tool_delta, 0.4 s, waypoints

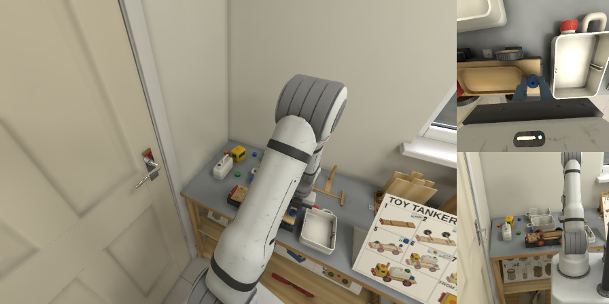R 263 689 471, 0 100 0, 90 0 -43, 24. Base. Head -51 39. Camera 1534, 0 63 78, 100 0 0

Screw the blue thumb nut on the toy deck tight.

R500500499500500439515 B500500500
